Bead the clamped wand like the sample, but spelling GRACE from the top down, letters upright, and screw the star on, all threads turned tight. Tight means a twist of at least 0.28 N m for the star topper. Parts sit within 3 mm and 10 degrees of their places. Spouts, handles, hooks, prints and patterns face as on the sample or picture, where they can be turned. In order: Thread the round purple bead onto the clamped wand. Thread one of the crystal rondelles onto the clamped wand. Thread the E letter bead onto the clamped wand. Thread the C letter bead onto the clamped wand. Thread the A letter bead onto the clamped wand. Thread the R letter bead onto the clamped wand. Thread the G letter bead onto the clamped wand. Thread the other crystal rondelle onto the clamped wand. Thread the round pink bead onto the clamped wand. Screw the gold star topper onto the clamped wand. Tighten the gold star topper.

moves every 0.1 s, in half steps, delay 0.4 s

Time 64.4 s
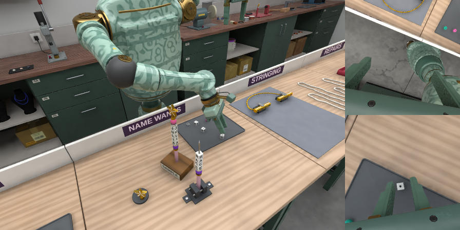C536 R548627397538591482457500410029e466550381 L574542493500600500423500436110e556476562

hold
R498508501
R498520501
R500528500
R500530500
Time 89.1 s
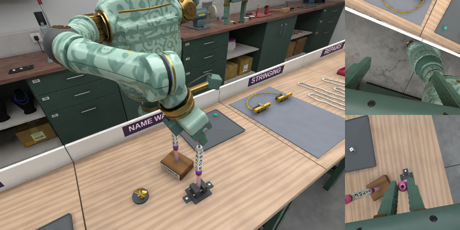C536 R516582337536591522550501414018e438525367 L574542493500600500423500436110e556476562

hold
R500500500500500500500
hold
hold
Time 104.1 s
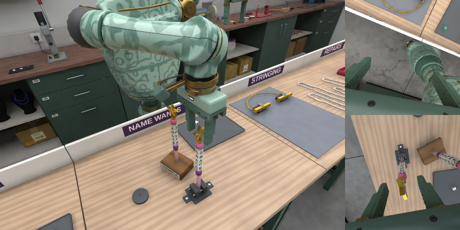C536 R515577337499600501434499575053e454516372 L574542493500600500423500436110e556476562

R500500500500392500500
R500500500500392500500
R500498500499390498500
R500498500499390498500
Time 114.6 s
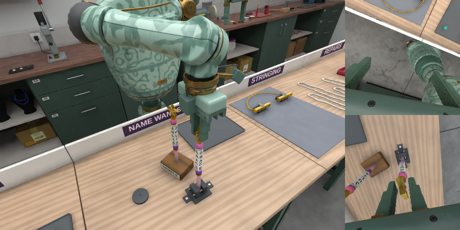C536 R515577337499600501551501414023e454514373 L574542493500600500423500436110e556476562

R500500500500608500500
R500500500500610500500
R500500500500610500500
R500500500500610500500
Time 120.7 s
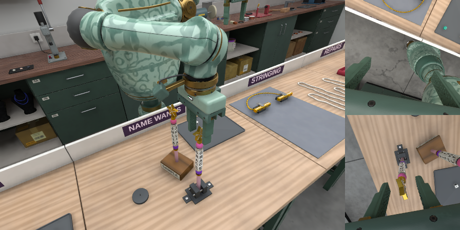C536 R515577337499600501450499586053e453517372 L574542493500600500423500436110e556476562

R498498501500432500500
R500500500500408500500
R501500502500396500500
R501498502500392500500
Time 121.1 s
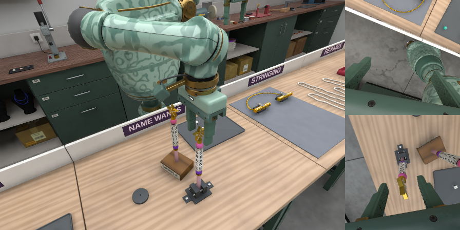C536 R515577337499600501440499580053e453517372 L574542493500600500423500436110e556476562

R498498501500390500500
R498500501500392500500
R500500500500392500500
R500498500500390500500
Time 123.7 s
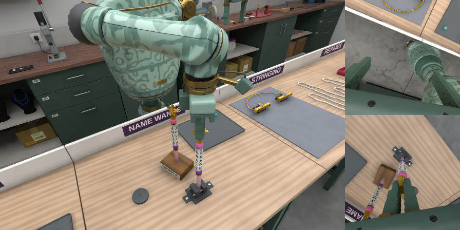C536 R515577337499600501476501403007e454515373 L574542493500600500423500436110e556476562

R500500500500610500500
R500500500500608500500
R498500501500610500500
R498500501500610500500
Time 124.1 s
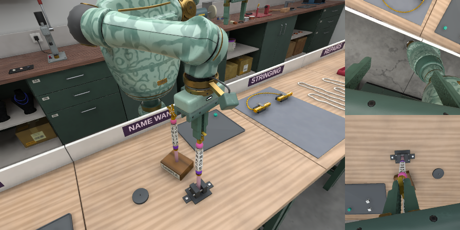C536 R515577337499600501412500453007e454516373 L574542493500600500423500436110e556476562

R498500501500606500500e502498499
R498500501500598500500
R498500501500584500540
R498500501500550500540
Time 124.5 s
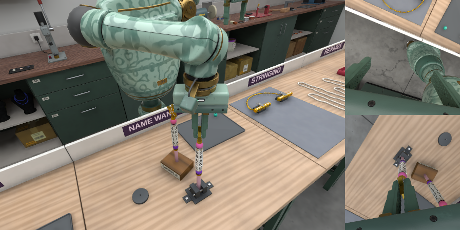C536 R515577337499600501406499533007e453516372 L574542493500600500423500436110e556476562

R498500501500516500537
hold
R500498500500494500500
R500498500500464500500
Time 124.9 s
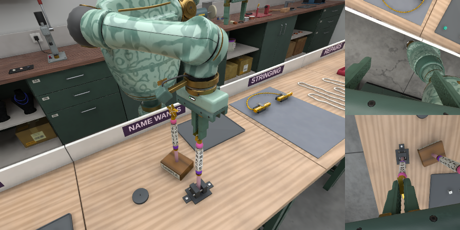C536 R515577337499600501447499585032e453516372 L574542493500600500423500436110e556476562

R498500501500430500500
R498500501500408500500
R500498500500396500500
R501498502500392500500
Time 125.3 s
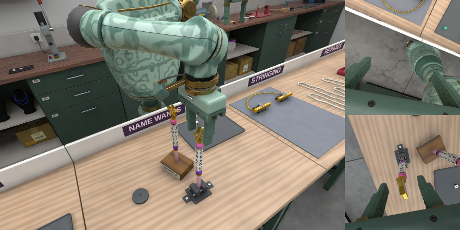C536 R515577337499600501445499584053e454516372 L574542493500600500423500436110e556476562

R500498500500390500500
R500498500500390500500
R500498500500392500500
R498500501500392500500
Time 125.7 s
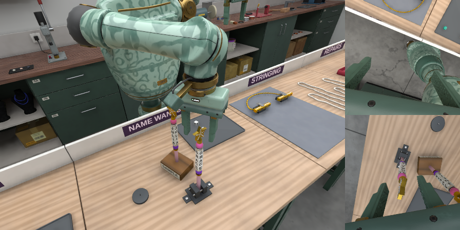C536 R515577337499600501404499527053e454516373 L574542493500600500423500436110e556476562

R498500501499390498500
R500500500499390498500
R500498500500390500500
R500498500500392500500
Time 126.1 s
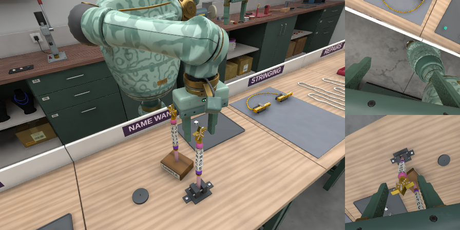C536 R515577337499600501415500447053e454515373 L574542493500600500423500436110e556476562

R501500502500392500469
R498500501500402500500
R498498501500418500500
R498498501500452500500
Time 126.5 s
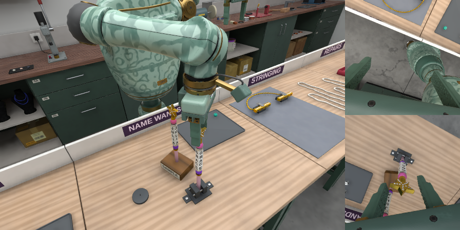C536 R515577337499600501482501402053e454514373 L574542493500600500423500436110e556476562

R501500502500482500500
hold
hold
R498498501500536500485
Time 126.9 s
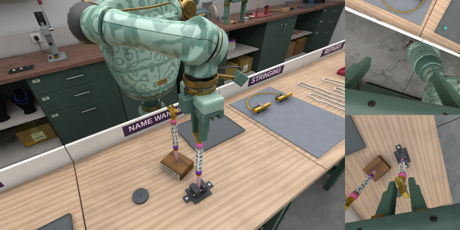C536 R515577337499600501547501412022e454514373 L574542493500600500423500436110e556476562

R498498501500574500500
R500498500500594500500
R500500500500604500497
R500500500500608500500
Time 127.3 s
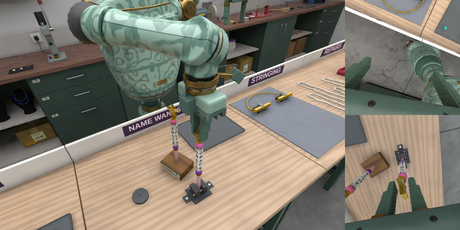C536 R515577337499600501547501412022e454514373 L574542493500600500423500436110e556476562

R500498500500610500500
R500498500500610500505
R500498500500610500500
R498498501500610500500
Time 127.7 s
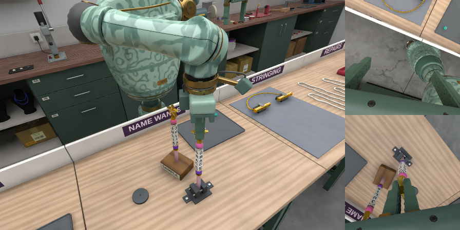C536 R515577337499600501477501403007e454515373 L574542493500600500423500436110e556476562

R498498501500608500500
R498498501500610500500
R498498501500610500500
R498498501500610500500
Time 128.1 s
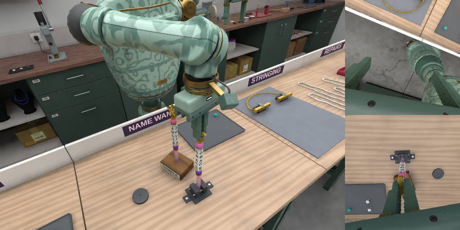C536 R515577337499600501412500453007e454515373 L574542493500600500423500436110e556476562

R498498501500608500500
R498498501500598500500
R498498501500584500540
R498498501500550500540
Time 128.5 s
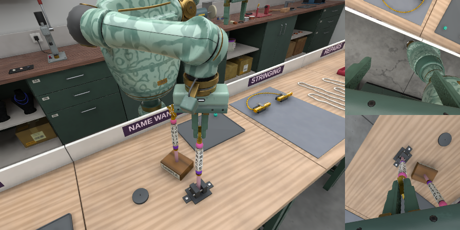C536 R515577337499600501406499533007e453516373 L574542493500600500423500436110e556476562

R498500501500516500537
hold
R500500500502494499500
R501498502502464499500
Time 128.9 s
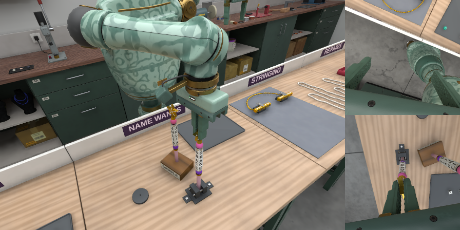C536 R515577337499600501449499586046e453516372 L574542493500600500423500436110e556476562

R501498502500430500500
R498498501498408501500
R498500501500396500500
R500500500500392500500
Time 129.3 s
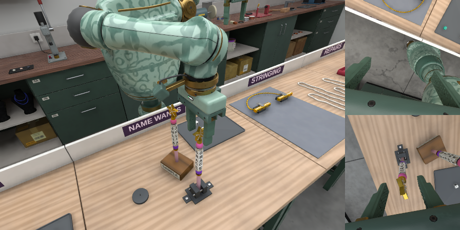C536 R515577336500600501446499584053e454517372 L574542493500600500423500436110e556476562

R500498500499392498500
R500498500499390498500
R498498501500390500500
R498498501500390500500
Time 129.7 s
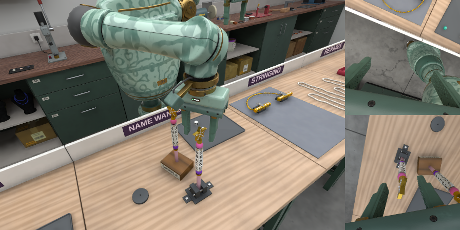C536 R515577337499600501404499527053e454516373 L574542493500600500423500436110e556476562

R500498500500390500500
R500500500500392500500
R500500500500392500500
R500500500500390500500
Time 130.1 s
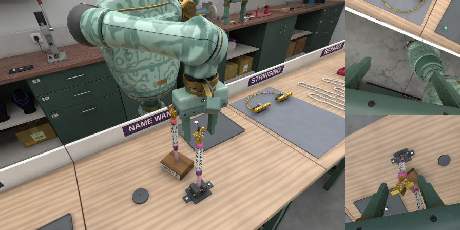C536 R515577337499600501415500447053e454515373 L574542493500600500423500436110e556476562

R499498503500392500469
R499498503499402498500
R500498500499416498500
R500500500500450500500
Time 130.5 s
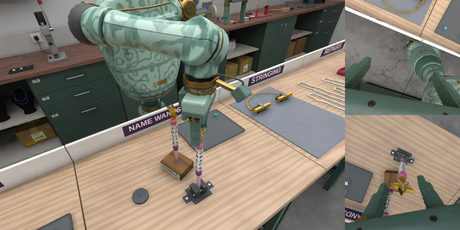C536 R515577336499600501482501402053e454515373 L574542493500600500423500436110e556476562

hold
hold
R498498501
R498498501500500500500
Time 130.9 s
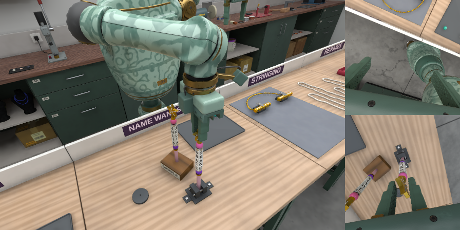C536 R515577337500600501548501412022e454514373 L574542493500600500423500436110e556476562

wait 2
R500500500500536500485
R500500500500572500500
R500498500500592500500
R500498500500604500497
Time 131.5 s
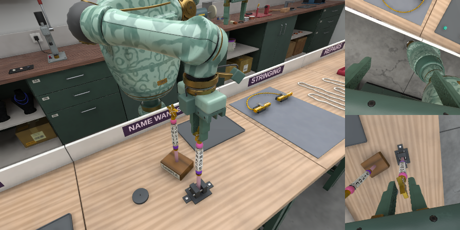C536 R515577337499600501550501414022e454514373 L574542493500600500423500436110e556476562

R500498500500610500500
R500498500500610500500
R500498500500610500500
R500498500500610500500
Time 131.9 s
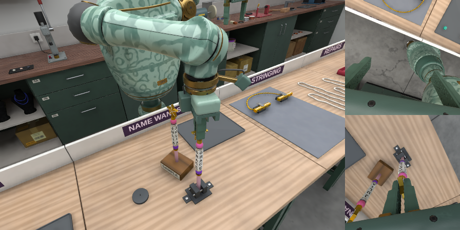C536 R515577337499600501497501400007e454515373 L574542493500600500423500436110e556476562

R498498501500610500500
R498498501500608500500
R498498501500610500500
R498498501500610500500
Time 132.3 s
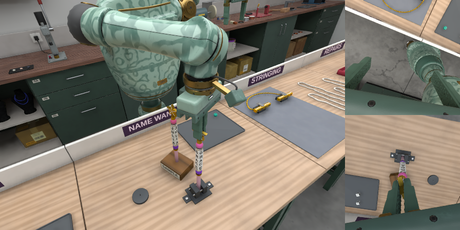C536 R515577337499600501424500435007e454515373 L574542493500600500423500436110e556476562

R498498501500610500500
R498498501500608500500
R498498501500598500500
R498498501500582500540
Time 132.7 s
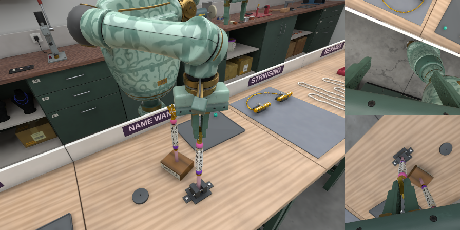C536 R515577337499600501401499513007e453516373 L574542493500600500423500436110e556476562

R498498501500550500540
R498498501500516500537
hold
R501500502500494500500
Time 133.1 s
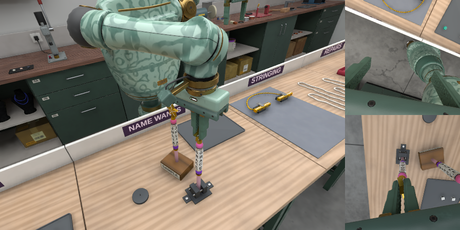C536 R515577337499600501438499578007e453517372 L574542493500600500423500436110e556476562

R501500502500464500500
R500500500500430500500
R500498500500408500500
R498498501500396500500
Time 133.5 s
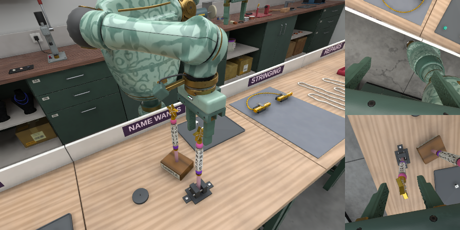C536 R515577337499600501449499586053e453517372 L574542493500600500423500436110e556476562

R498500501500392500500
R500500500500390500500
R500498500500392500500
R500498500500392500500
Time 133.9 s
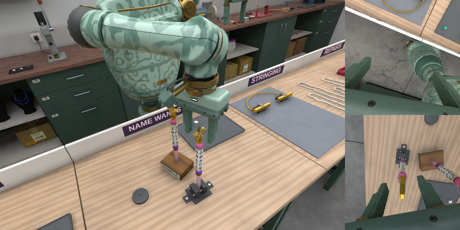C536 R515577337499600501412499547053e454516373 L574542493500600500423500436110e556476562

R500498500500390500500
R498498501500390500500
R498498501499392498500
R500500500500392500500
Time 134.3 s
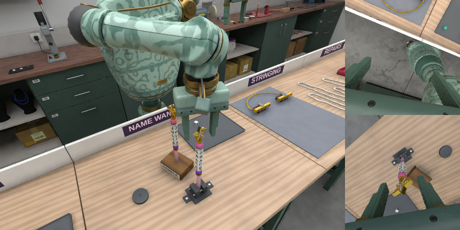C536 R515577337499600501406499466053e454516373 L574542493500600500423500436110e556476562

R500500500500390500500
R501500502500392500469
R498498501500402500500
R498498501500418500500
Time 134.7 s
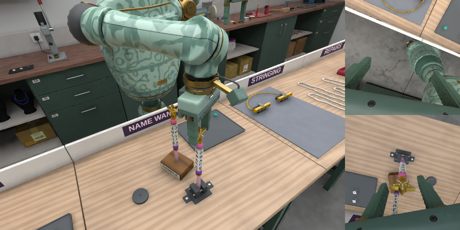C536 R515577337499600501462500407053e454515373 L574542493500600500423500436110e556476562

R498498501500452500500
R500500500500484500500
hold
hold
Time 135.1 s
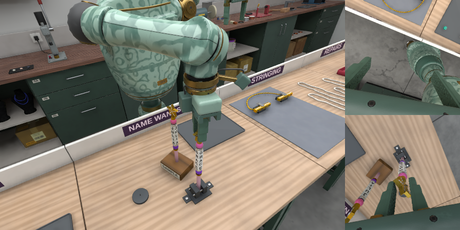C536 R515577337499600501538501407022e454514373 L574542493500600500423500436110e556476562

R498498501500536500485
R498498501500574500500
R500500500500594500500
R500500500500604500497
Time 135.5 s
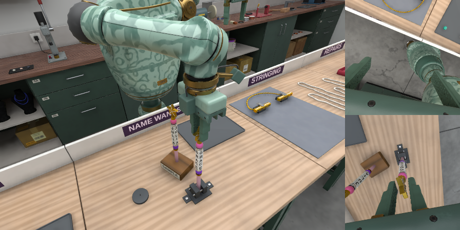C536 R515577337499600501550501414022e454514373 L574542493500600500423500436110e556476562

R500500500500610500500
R500500500500472500500
hold
hold
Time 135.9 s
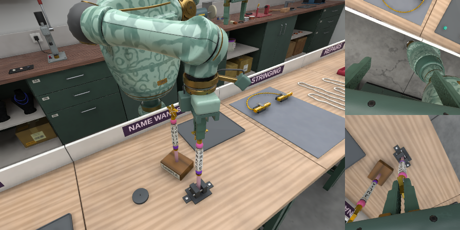C536 R515577337499600501497501400008e454515373 L574542493500600500423500436110e556476562

hold
hold
R500500500500506500500
R500500500500514500500
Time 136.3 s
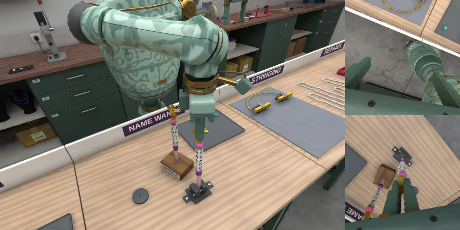C536 R515577337499600501499501400007e454515373 L574542493500600500423500436110e556476562

R500500500500516500500
R500500500500512500500
hold
R500500500500504500500
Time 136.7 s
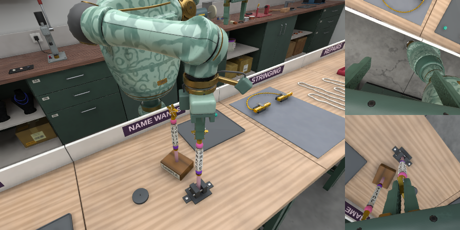C536 R515577337499600501496501400007e454515373 L574542493500600500423500436110e556476562

hold
hold
R500500500500534500500
R500500500500568500500
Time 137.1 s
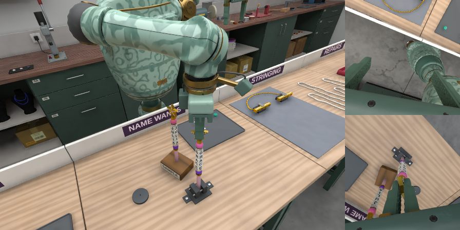C536 R515577337499600501490501401007e454515373 L574542493500600500423500436110e556476562

R500500500500592500500
R500500500500606500500
R500500500500610500500
R499500498500612500500
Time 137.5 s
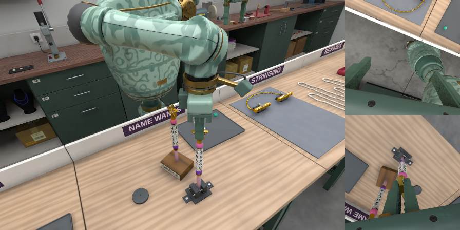C536 R515577337499600501473501404007e454515373 L574542493500600500423500436110e556476562

R499500498500614500500
R499500498500614500500
R499500498500614500500
R499500498500612500500
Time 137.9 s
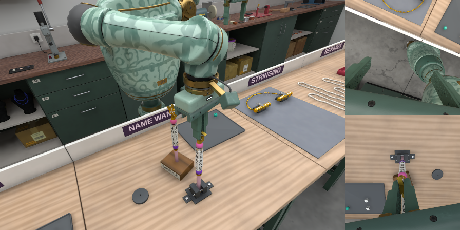C536 R515577337499600501414500450007e454516373 L574542493500600500423500436110e556476562

R497500499500602500500
R497500499500590500500
R497500499500574500500
R497500499500558500500
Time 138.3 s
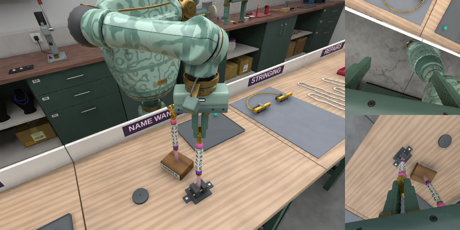C536 R515577337499600501407499538008e454516373 L574542493500600500423500436110e556476562

R497500499500548500500
R497500499501542502500
R497500499501534502500
R497500499500526500500
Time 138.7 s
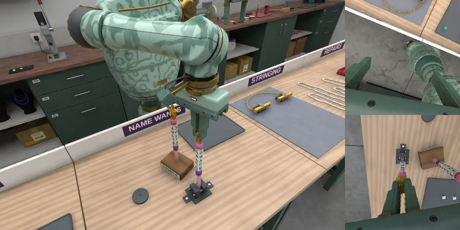C536 R515577337500600501434499576009e453517372 L574542493500600500423500436110e556476562

R497500499500518500500
hold
hold
R497500499501520502500
